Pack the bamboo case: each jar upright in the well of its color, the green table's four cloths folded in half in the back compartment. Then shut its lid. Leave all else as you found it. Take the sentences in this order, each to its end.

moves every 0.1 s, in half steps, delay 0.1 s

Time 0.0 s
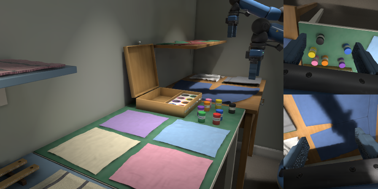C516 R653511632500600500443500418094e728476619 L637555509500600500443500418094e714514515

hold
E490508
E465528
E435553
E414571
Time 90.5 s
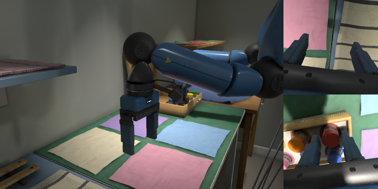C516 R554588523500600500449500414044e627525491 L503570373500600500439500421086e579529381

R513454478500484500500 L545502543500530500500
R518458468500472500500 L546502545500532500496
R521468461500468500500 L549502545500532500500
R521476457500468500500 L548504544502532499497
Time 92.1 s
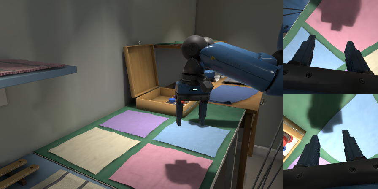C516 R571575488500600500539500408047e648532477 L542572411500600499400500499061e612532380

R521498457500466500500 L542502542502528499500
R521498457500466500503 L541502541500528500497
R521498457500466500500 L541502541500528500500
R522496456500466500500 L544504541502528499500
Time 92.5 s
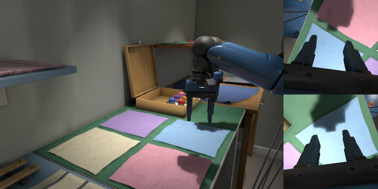C516 R576575478500600501562501422047e653533476 L551573420500600499402500521055e615532376

R522498456499466498500 L544504541502528499500
R521498457497466499500 L541502541502528499495
R518498461498470501500 L536502537502524499500
R514498468500476500500 L530502531500520500500
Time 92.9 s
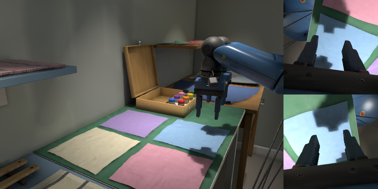C516 R581574469500600500580500440050e658533476 L560574429500600500409500541050e615532373

R510498478500482500500 L522500522500516500500
R506500487500490500500 L512500512
R504500495500496500500 L505500504502504499500
R502500499 L501500502
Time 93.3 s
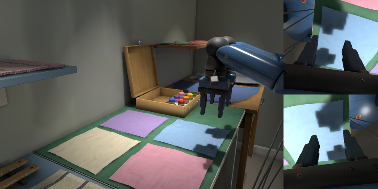C516 R582574465500600501587501450050e660533476 L564574433500600500413500549050e613532372

hold
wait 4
L501500502
hold
hold
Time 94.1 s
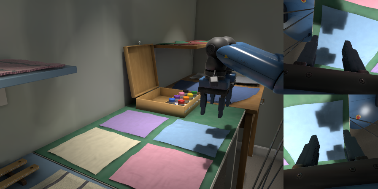C516 R582574465500600501587501450050e660533476 L565574434500600500413500550050e613532372

hold
B502500499
B509501496
B519503492
R497502502499500498500 B527504489
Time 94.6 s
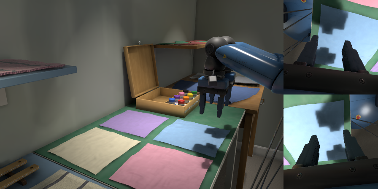C516 R581574466499600501586501449050e659533476 L563574435499600501414499551050e612532373

L492502503 B532505487
R492502503 L494502502499500498500 B533505486
L498500501 B529505487
B522504490
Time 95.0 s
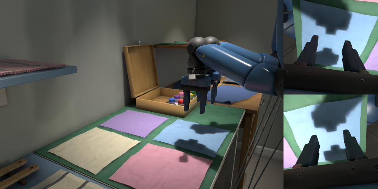C516 R569574474500600500584500446050e648533481 L549574444500600500416500554050e598532379

B513502494
hold
hold
hold
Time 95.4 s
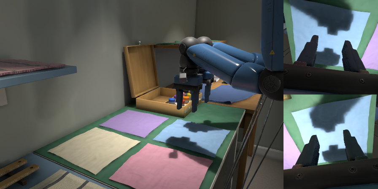C516 R565574477500600500583500445050e643533484 L546574448500600500417500556050e590532383

hold
hold
hold
hold
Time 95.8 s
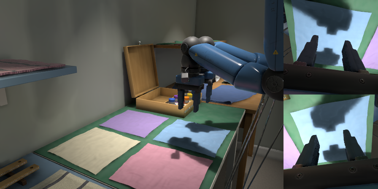C516 R566574477500600500583500445050e644533483 L546574447500600500417500555050e591532383

hold
hold
hold
R500502500 L500502500
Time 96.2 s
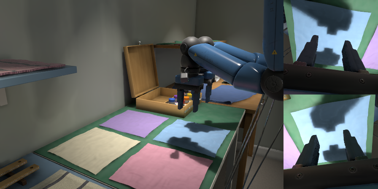C516 R566574477500600500583500445050e644533484 L546574447500600500417500555050e591532383

R498512501e500512500 L498512501e500512500
R500526500e500528500 L500526500e500528500
R500540500e500540500 L500540500e500540500
R500550500e503542500 L500550500e502542499
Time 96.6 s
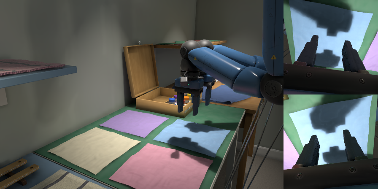C516 R566578477500600500583500445050e644536484 L546578447500600500417500555050e591535383

R500550500e503542500 L500550500e502540499
R500544500e500540500 L500542500e502540499
R500538500e500540500 L500538500e500540500
R500536500e500540500 L500538500e500540500
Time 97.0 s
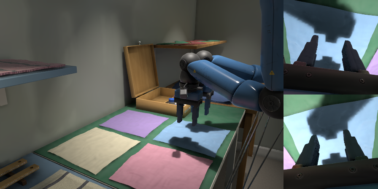C516 R566589477500600500583500445050e644545484 L546589448500600500417500555050e591544383

R500536500e500540500 L500536500e500540500
R500528500e497540500 L500528500e498540501
R500514500e497528500 L500514500e498528501
hold
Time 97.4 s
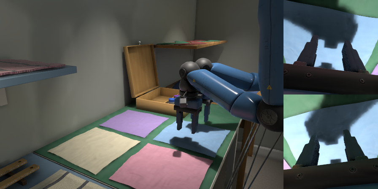C516 R566596477500600500583500445050e644554484 L546596447500600500417500555050e591553383

hold
hold
hold
R500506500 L500506500
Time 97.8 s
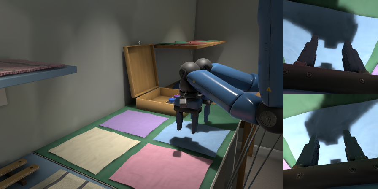C516 R566596477500600500583500445050e644555484 L546596448500600500417500555050e591554383

R500510500 L500510500
R500516497 L500516497
R500522497 L500522497
R499524498 L499526498
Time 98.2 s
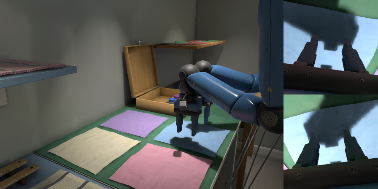C516 R566599477500600500583500445050e644555484 L546599447500600500417500555050e591554383

R499524498 L499526498
R499524498 L499524496
R500522500 L499522496
R500518500 L499518498
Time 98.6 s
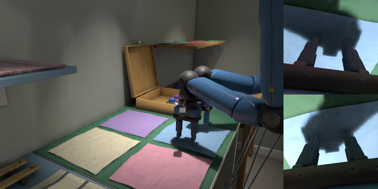C516 R566605477500600500583500445050e645555484 L546604447500600500417500555050e592554382

R500512500 L500512500
L500506500
hold
R500500500
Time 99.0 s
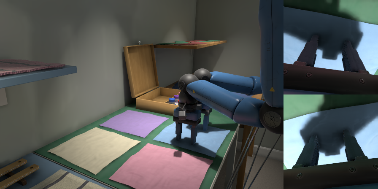C516 R566607477500600500583500445050e645555484 L546607447500600500417500555050e592554382

hold
hold
hold
R497500500
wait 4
R500502500 L500502500
R500504500 L500504500
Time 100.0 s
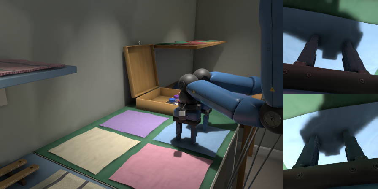C516 R565607477500600500583500445050e645555484 L546607447500600500417500555050e592554382

R500504500
R500506500
L500502500
L500504500
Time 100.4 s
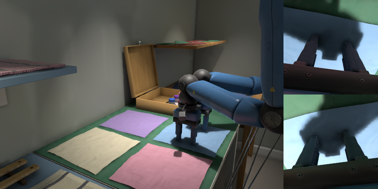C516 R565607477500600500583500445050e645555484 L546607447500600500417500555050e592554382

R500504500
L500504500
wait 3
R500504500500498500495 L500504500500500500495
hold
hold
R500506500
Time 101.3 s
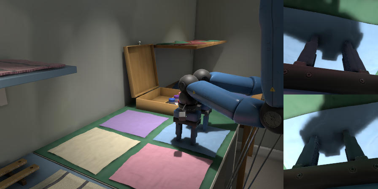C516 R565607477500600500584500445050e644555484 L546607447500600500417500555050e592554382

hold
hold
R500504500500500500495 L500504500500498500495
hold
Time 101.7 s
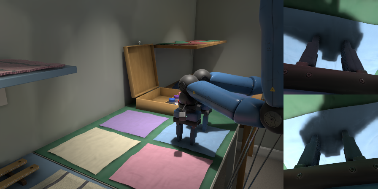C516 R565607477500600500584500445046e644555484 L546607447500600500417500556046e592554382

R500506500500500500497 L500504500500500500497
hold
R500506500500500500497 L500504500500500500497
hold
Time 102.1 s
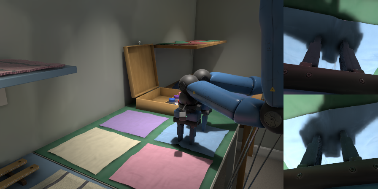C516 R565607477500600500584500445038e645555484 L546607447500600500417500555038e592554381

R500506500500500500497 L498504501500500500497
hold
R500504500500500500496 L498504501500500500497
hold
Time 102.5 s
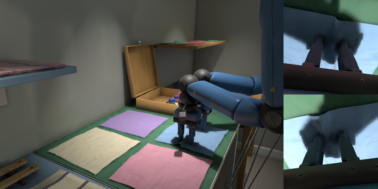C516 R565607476500600500584500445034e645555484 L546607447500600500417500555033e592554382

R500506503
L500504500500500500497
R500506500500500500495 L500504500500500500495
hold
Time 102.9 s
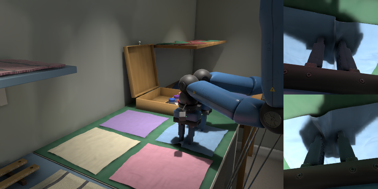C516 R565607476500600500584500445030e645555484 L546607447500600500417500555028e592554382

L499504498500500500497
hold
R500506503500500500494 L500504500500500500497
hold
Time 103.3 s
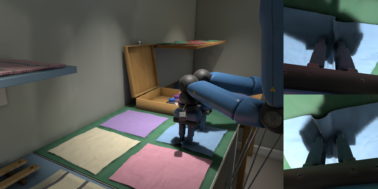C516 R565607476500600500584500445026e645555484 L546607447500600500417500555023e592554381

L498506501499500498497
hold
R501506502500500500495 L497504500498500501497
hold
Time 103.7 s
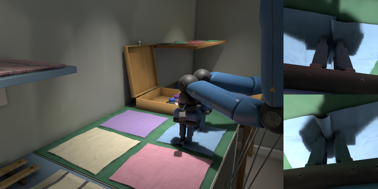C516 R565607476500600500584500445020e645555484 L546607447501600500417500555018e592554382

hold
L500506500
R500506503502500499494 L500506500500500500495
hold
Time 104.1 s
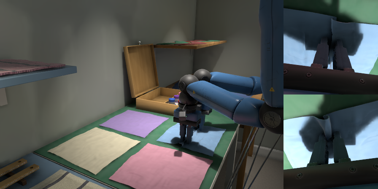C516 R565607476499600500584500445016e645555484 L546607447500600500417500555016e592554382

hold
hold
R498506501500500500497 L499504498500498500497
R498506501500500500497 L499506498500500500504
L500506497499500498500
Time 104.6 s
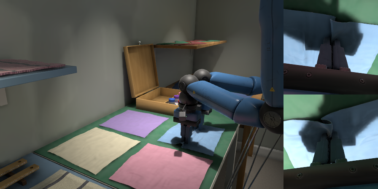C516 R565607476500600500584500445008e645555484 L546607447500600500417499555007e592554382

hold
R500504503 L500506497499500498490
R500506503
hold
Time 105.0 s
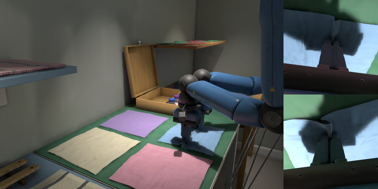C516 R565607476500600500584500445008e645555484 L546607447500600501417500555002e592554382

hold
hold
hold
L500508497
hold
L502506496
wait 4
L500508497
hold
hold
L502506496
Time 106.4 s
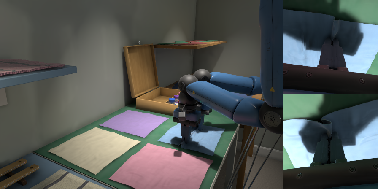C516 R565607476500600500584500445008e645555484 L546607447500600501417500555002e592554382

hold
hold
hold
hold
L500508497
hold
hold
L500506497
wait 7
L502508496
hold
L500506497
hold
hold
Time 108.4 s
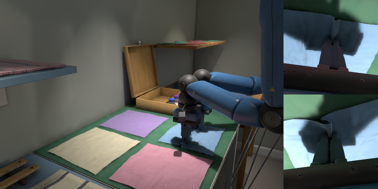C516 R565607476500600500584500445008e645555484 L546607447500600500417500555002e592554382

hold
hold
hold
L502508496
hold
L500506497
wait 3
L502508496
hold
hold
L500506497
hold
hold
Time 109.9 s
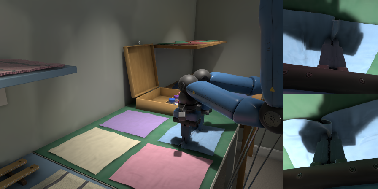C516 R565607476500600500584500445008e645555484 L546607447500600500417500555002e592554382

L500508497
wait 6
R500502503 L502504496498500501500
R501498504502502499500 L501498494
R501492504 L501492494497500500500
R501484502 L500486497
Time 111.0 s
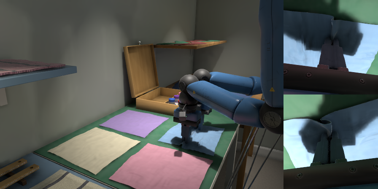C516 R565607477500600500583500445008e645555484 L546607447500600500417500555002e592554381

R501482502 L499482498
R500484500500498500500 L500482500
R500486500 L500486500
R500490500 L500490500
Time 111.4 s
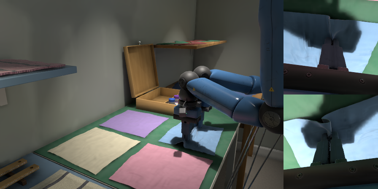C516 R565604477500600500583500445008e644555484 L546604446500600499417500555002e592554382

hold
hold
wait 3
L499500498
hold
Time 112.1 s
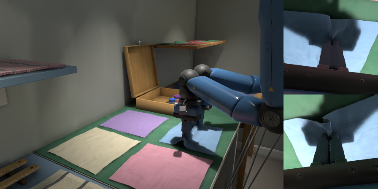C516 R565602477500600500584500445008e644555484 L546603446500600499417500555002e591554382

hold
hold
R499496498 L500496500501498502500
R499490498500498503500 L501490502503496500500
R499482498501498504500 L501482502504498502500
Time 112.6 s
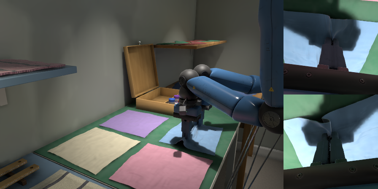C516 R565602477500600500584500445008e644555484 L546602446499600500416500555002e592554382

R502474499503500505500 L500474500503500505500
R502466499505502507500 L500466500503500505500
R500462500505502507500 L500462500503500505500
R500462500505500507500 L500462500503500508500
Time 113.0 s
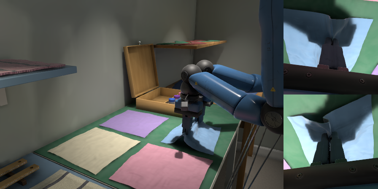C516 R565596477496600502584504445008e645555484 L546597446497600502416496554002e592553381

R500462500505500507500 L498462501503500508500
R500462503505500507500 L500460503505502507500
R498460504506500508500 L497460502506502508500
R495460503507500510500 L493462505507500510500
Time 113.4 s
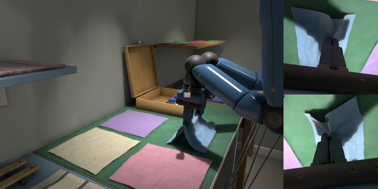C516 R565588477491599506583511445008e646555484 L545588447492600505417490554002e592553380

R492462506507500510500 L490462507508500511500
R489460508508500511500 L489460508509500513500
R485460510509500513500 L487460509510500515500
R482464513510500515500 L484464511509500516500
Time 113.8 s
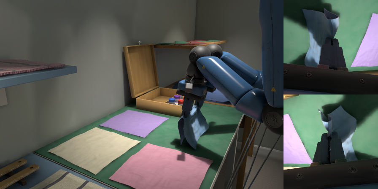C516 R564579478483598511582520446008e645555484 L543579448483598511418480553002e592553379

R477468516510500515500 L479468515508498514500
R470472521509498513500 L470472521509498513500
R464478525509498513500 L466476524510498515500
R461480527509498513500 L464480525510496515500
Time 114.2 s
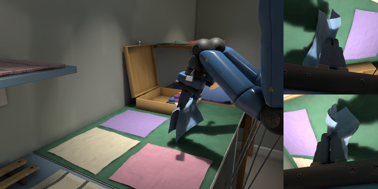C516 R558572482472594518579533449008e643555483 L539572451473595518420467551002e591553380

R459482529509496513500 L462482526508496514500
R465484527506496513500 L466484524506498513500
R472488522505498511500 L472488519507498510500
R479490515506498508500 L480492514506498508500
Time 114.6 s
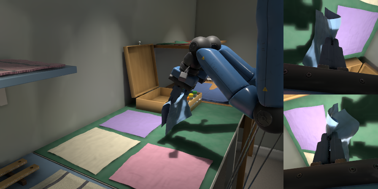C516 R550568488463590523577544453008e640555483 L531568457463590522423456547002e589554384

R487494509 L489494508
R495496503502500503500 L496496505502500503500
hold
hold
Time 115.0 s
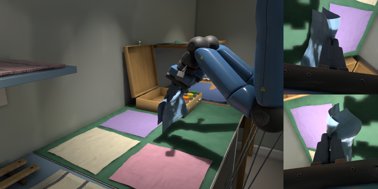C516 R547566490459588525575548455008e640555483 L528567459459588525425452545002e588554385

R500500500
hold
hold
hold
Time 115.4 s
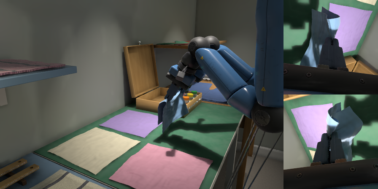C516 R547566490458587525575549455008e640555483 L528567459459588525425452545002e588554385

hold
R495500503 L495498503
R489498508 L489496508
R479496515501500502500 L477494516501502504500
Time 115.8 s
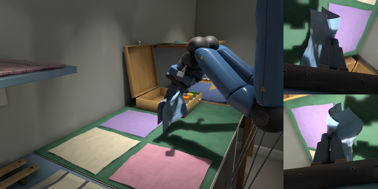C516 R546566491458587525575549455008e639555483 L527566460459588525425452545002e588554386

R470496523502500503500 L468494525
R461494532503500505500 L462494529503500505500
R455492534503500505500 L457492533505500507500
R455492534503500505500 L455492534505500507500
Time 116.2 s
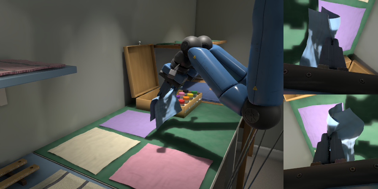C516 R538565496456586527574551456008e634555483 L520565465456586526427449545002e585555391

R454490535502500506500 L454490535503500505500
R455490534502500506500 L454490535503500505500
R455492534505500507500 L456492535503500505500
R454492535505500507500 L456492535505498507500
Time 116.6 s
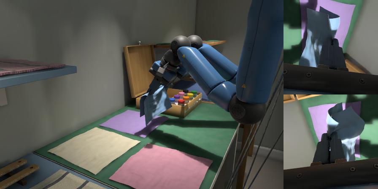C516 R528563504453584528571555457008e627553484 L509563473453584529429445543002e579555400

R455490534503500505500 L454490535505498507500
R456490535503500505500 L454490532503500505500
R455492534503500505500 L455490534503500505500
R454492535503500505500 L455492534503500508500
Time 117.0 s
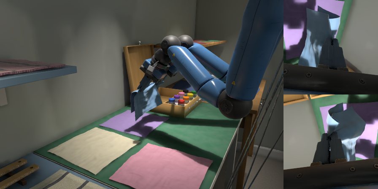C516 R518562512450581530569559458008e619552486 L499562481450581530431441541002e573554407

R455492534505500507500 L455490534503500508500
R461492535 L459490536503500505500
R467492537502500506500 L466492538503500505500
R480494541 L480494541503500505500
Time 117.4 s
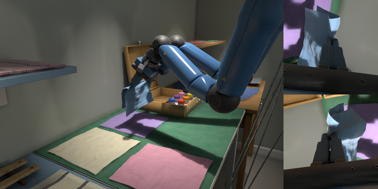C516 R508560519447578532567562460008e612549489 L490560488446578532433438540002e567552414

R495496545502500503500 L496496544
R510496549 L510496549
R519498552 L519498552501500502500
R524500552 L524500552
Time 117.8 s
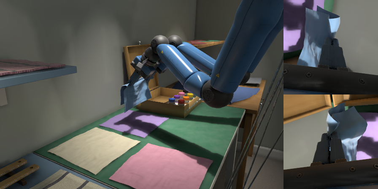C516 R508559530445577533566564460008e610548492 L489559499445577533434436539002e564549421

R524500552 L524500552
R524500552 L525500553
R525500553501500502500 L523500554
R525500553 L522500553
